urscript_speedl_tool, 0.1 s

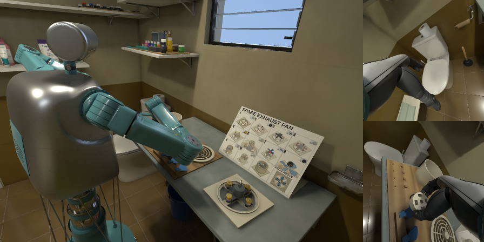R -110 493 909, 0 100 1, 17 -1 99, 47, tips 15 15 124, 24 77 125, 7 77 125. L -540 470 1222, 0 100 0, -28 0 -96, 96, tips 15 12 123, 21 -106 124, 4 -106 125. Base. Camera 627, 2 42 91, 100 -4 0

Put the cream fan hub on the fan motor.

speedl(in_tool([-0.235, -0.146, -0.030, 0.00, 0.00, 0.00]), a=5) # right
rq_move(170) # right
set_thumb([0.000, 0.000, 0.000]) # right
set_index([0.000, 0.000, 0.000]) # right
set_middle([0.000, 0.000, 0.000]) # right
speedl(in_tool([0.000, 0.000, 0.000, 0.00, 0.00, 0.00]), a=5) # left
rq_move(0) # left
set_thumb([0.000, 0.000, 0.000]) # left
set_index([0.000, 0.000, 0.000]) # left
set_middle([0.000, 0.000, 0.000]) # left
set_base([0.000, 0.000, 0.00])
